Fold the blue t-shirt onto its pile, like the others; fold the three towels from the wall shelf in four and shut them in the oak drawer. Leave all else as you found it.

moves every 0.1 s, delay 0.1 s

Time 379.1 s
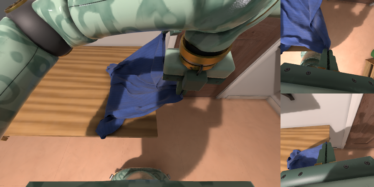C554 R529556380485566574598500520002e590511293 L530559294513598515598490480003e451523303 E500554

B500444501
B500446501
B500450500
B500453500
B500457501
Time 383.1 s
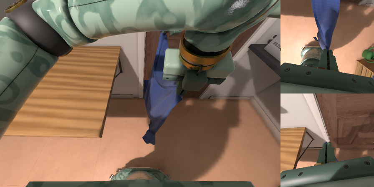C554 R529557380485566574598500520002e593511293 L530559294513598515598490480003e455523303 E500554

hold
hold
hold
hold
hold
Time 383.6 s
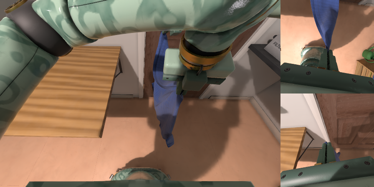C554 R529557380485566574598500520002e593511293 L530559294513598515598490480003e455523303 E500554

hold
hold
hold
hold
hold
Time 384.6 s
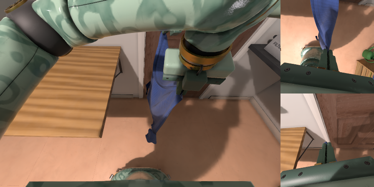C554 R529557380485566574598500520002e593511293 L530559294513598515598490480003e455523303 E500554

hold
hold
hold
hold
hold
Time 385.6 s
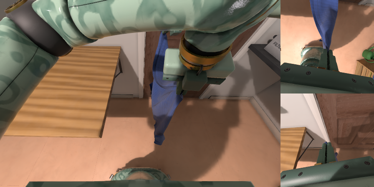C554 R529557380485566574598500520002e593511293 L530559294513598515598490480003e455523303 E500554

R500521510501502501500 L499521492500498500500
R499527512501502501500 L499526491500497500500
R499526512501502501500 L499525491500497500500
R500526512501502501500 L499525490501497500500
R500526512502502501500 L500525491501497500500
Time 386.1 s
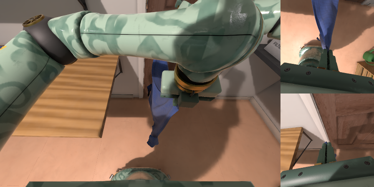C554 R529569385487565575599501517002e590518297 L529571291512598516598491485003e455529303 E500554

R500526512502502501500 L500526491500497500500e504519500
R500526512501502501500 L499526491e503520500
R500526512501502501500 L499525491500498500500e502518500
R500526512501503501500 L499525491500497500500e503517499
R500525512502503501500 L499526490500497500500e503517498
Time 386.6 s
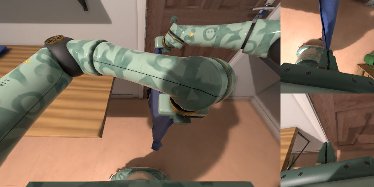C554 R529584392488563576599503513002e586529301 L529586286511598517599491490003e456538304 E500554

R500524511 L499523491500497500500e503515498
R500514506501501501500 L500514494
hold
R500499499
R500499499
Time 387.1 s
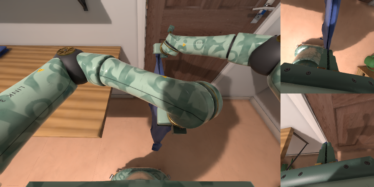C554 R529592396489562578599504511002e581536302 L529594283510598517599491493003e458544303 E500554

hold
hold
L500499500
R500498500
L500499500
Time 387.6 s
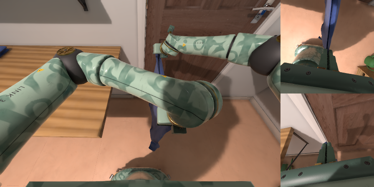C554 R529593396489562578599504511002e581536302 L529594284510598517599491493003e458544303 E500554

hold
hold
hold
hold
hold
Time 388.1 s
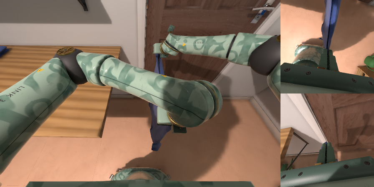C554 R529592396489562578599504511002e581536302 L529594284510598517599491493003e457544303 E500554

hold
hold
hold
hold
hold
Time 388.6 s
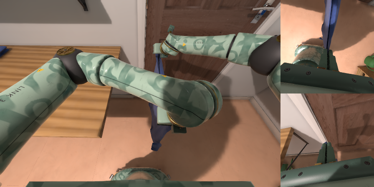C554 R529592396489562578599504511002e581536302 L529594284510598517599491493003e457544303 E500554

hold
hold
hold
hold
hold
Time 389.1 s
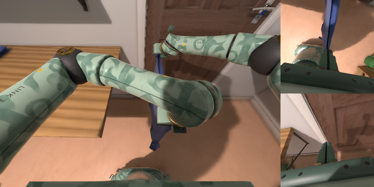C554 R529592396489562578599504511002e581536302 L529594284510598517599491493003e457544303 E500554

hold
hold
hold
hold
hold
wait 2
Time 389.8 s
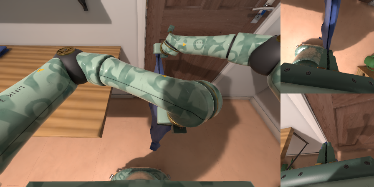C554 R529592396489562578599504511002e581536302 L529594284510598517599491493003e457544303 E500554

hold
hold
hold
hold
hold
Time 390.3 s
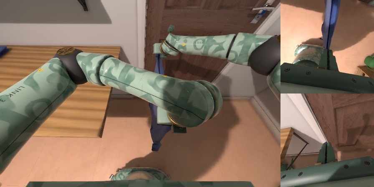C554 R529592396489562578599504511002e581536302 L529594284510598517599491493003e457544303 E500554

hold
hold
hold
hold
hold
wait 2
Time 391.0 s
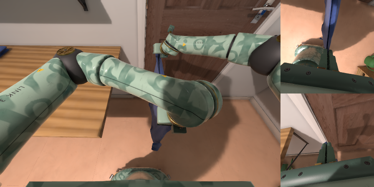C554 R529592396489562578599504511002e581536302 L529594284510598517599491493003e457544303 E500554

hold
hold
hold
hold
hold
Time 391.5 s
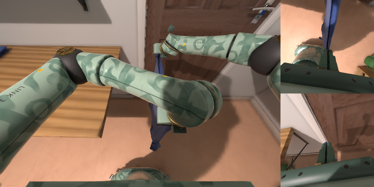C554 R529592396489562578599504511002e581536302 L529594284510598517599491493003e457544303 E500554

hold
hold
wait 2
B501502500
B503511500
B505525499
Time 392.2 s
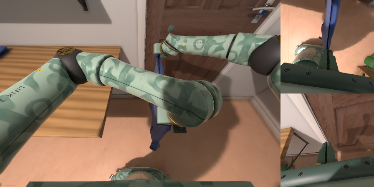C554 R529592396489562578599504511002e581536302 L529594284510598517599491493003e457544303 E500554

B508538498
B511548498
B512555498
B513559498
B513558498
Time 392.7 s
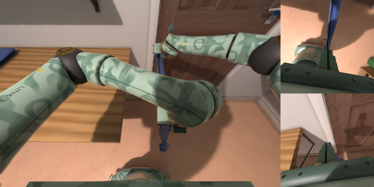C554 R529593396489562578599504511002e584536302 L529594284510598517599491493003e460544302 E500554

B512555498
B510547499
B508537499
B506524499
B503510500
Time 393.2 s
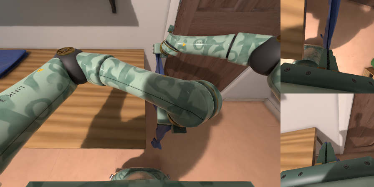C554 R529592396490562578599504510002e583536302 L529594284510598517599491493003e459544303 E500554

hold
hold
hold
hold
hold
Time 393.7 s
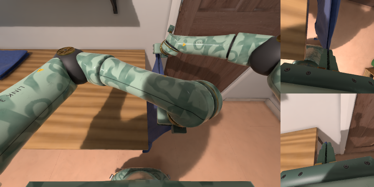C554 R529592396489562578599504511002e582536302 L529594284510598517599491493003e458544303 E500554

L500499499
hold
hold
hold
hold
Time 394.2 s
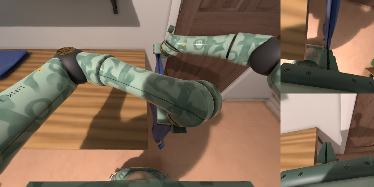C554 R529592396489562578599504511002e581536302 L529594284510598517599491493003e457544303 E500554

hold
B500503500
B500509500
B500517500
B500525499
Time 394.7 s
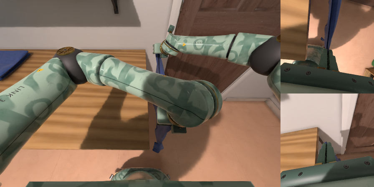C554 R529592396489562578599504511002e582536302 L529594284510598517599491493003e458544303 E500554

B500531499
B500537499
B500543499
B500549499
B499555499
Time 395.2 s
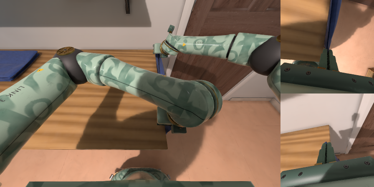C554 R529592396489562578599504511002e584536302 L529594284510598517599491493003e460544303 E500554

B499559499
B500563498
B500566498
B500569498
B500570499
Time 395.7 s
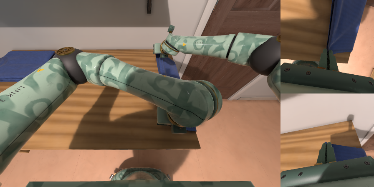C554 R529592396489562578599504510002e585536302 L529594284510598517599491493003e461544303 E500554

B500571499
B500571498
B500572498
B500570499
B500567499
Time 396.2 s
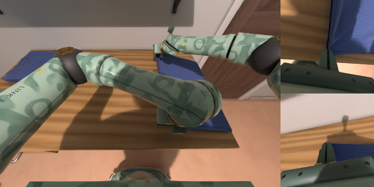C554 R529592396489562578599504510002e585536302 L529594284510598517599491493003e461544303 E500554

B500565498
B499562498
B499558499
B500553499
B500547499
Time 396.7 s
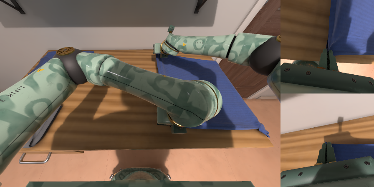C554 R529592396489562578599504510002e585536302 L529594284510598517599491493003e461544303 E500554

B500542499
B500536499
B500529499
B500522499
B500514500
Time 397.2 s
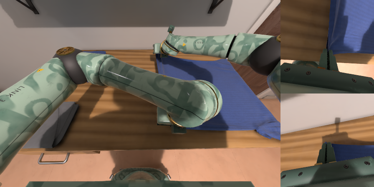C554 R529592396489562578599504510002e583536302 L529594284510598517599491493003e459544303 E500554

B500507500
hold
hold
hold
hold
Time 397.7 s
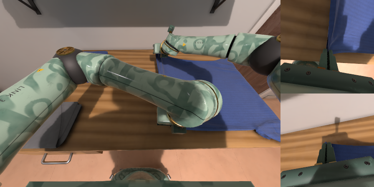C554 R529592396489562578599504510002e581536302 L529594284510598517599491493003e457544303 E500554

hold
hold
hold
hold
hold
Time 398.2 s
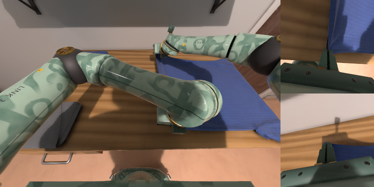C554 R529592396489562578599504510002e581536302 L529594284510598517599491493003e457544303 E500554

hold
hold
hold
hold
hold
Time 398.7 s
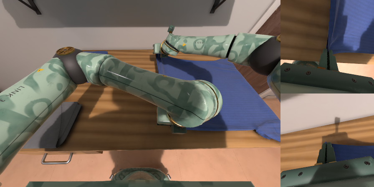C554 R529592396489562578599504510002e581536302 L529594284510598517599491493003e457544303 E500554

hold
hold
hold
hold
hold
hold
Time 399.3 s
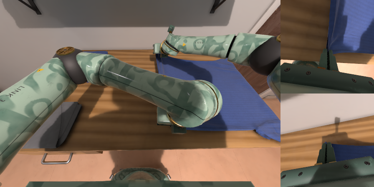C554 R529592396489562578599504510002e581536302 L529594284510598517599491493003e457544303 E500554

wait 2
B500502500
B500509501
B499522502
B498536503
B498547503
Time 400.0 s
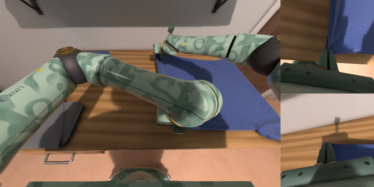C554 R529593396489562578599505511002e580536302 L529594284510598517599492493003e456544303 E500554

B498555504
B497559504
B497560504
B497557504
B498551504
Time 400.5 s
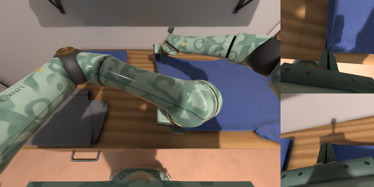C554 R529592396489562578599504510002e582536302 L529594284510598517599491493003e458544303 E500554

B498542504
B499530503
B499516501
hold
hold
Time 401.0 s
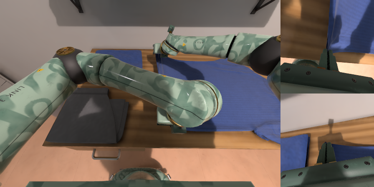C554 R529592396490562578599504510002e582536302 L529594284511598517599491493003e458544303 E500554

hold
hold
hold
hold
hold
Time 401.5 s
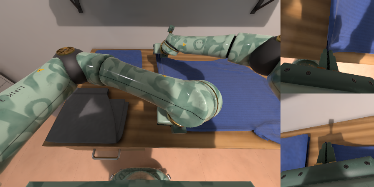C554 R529592396489562578599504510002e582536302 L529594284510598517599491493003e457544303 E500554

hold
hold
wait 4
R492515500498500499500 L492515499501499502500
R483532500495500497500 L484531499501499503500
R479539501494500496500 L480538500501499503500
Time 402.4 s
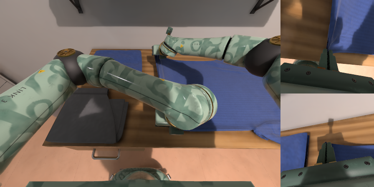C554 R526597397490564576599503511002e579538303 L527599284508598518600493494003e457545303 E500554

R481535500494501497500 L481535500501499504500
R488522499494501498500 L488522499501499504500
R494509499494500499531 L493509499501499503533e499506499
R493502499496499499500 L491502499
R489502499 L488501499500500501500
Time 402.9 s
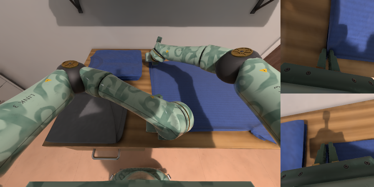C554 R520610397493573568599500510025e565546305 L519611284502598520600499495024e453554302 E500554

R492501500 L491500500
R497497499500500500503 L497497500500500501500
R501483497502501501500 L499484500
R501468494503501501500 L498470499
R500461492503500500500 L498463499500500499503
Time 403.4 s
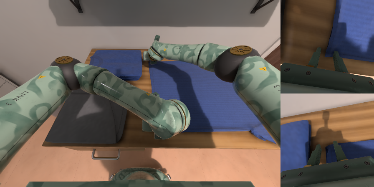C554 R517606396493572569600500510036e564544305 L516607284501598520600500495036e450551303 E500554

R502463491503499500500e516472499 L495465501
R511473483500499500500 L483473506501500500500
R521481474497499500503 L470481511502499500500e470486502
R527485470496499499500 L464485514503499500500e461491501
R528485470496499499500 L462485515503499501500e459490499
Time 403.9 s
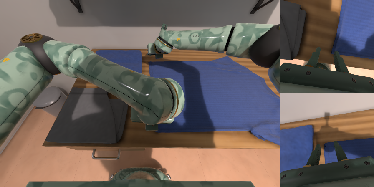C554 R523591387492571569599500511039e577531303 L507592287502598522600498496039e442538305 E500554

R528485470495499499500 L462484515503499501500
R528486470495499499500 L463485514
R527486470495498500500 L463486514502499501500
R528486470495498500500 L462485515503499501500
R528486470496499499500 L463485514503499500500
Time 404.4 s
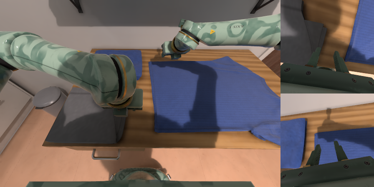C554 R538582370491577564599500514039e597521294 L487584295502596526600499497039e419533302 E500554

R528486470496499499500e529487476 L463485514503499500500
R527486470495499499500e527487475 L463485515503499501500
R528485469495499499500e527490473 L463485515503500501500
R528485469495498499500e527494470 L463485514503500501500
R528485470496498499500e526495469 L463485514503499501500
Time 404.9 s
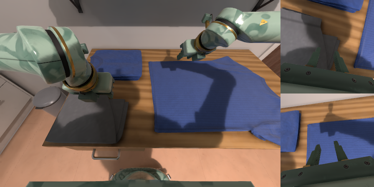C554 R553575354491581558599500516039e613515281 L466575303502595532600499498039e396531292 E500554

R529486470495499499500 L463485515
R528486470495499499500 L463484515502499500500
R528486469495499499500 L463484515503499500500
R528485470496499499500 L463485514504499501500
R528485470495499499500 L463485514503499501500
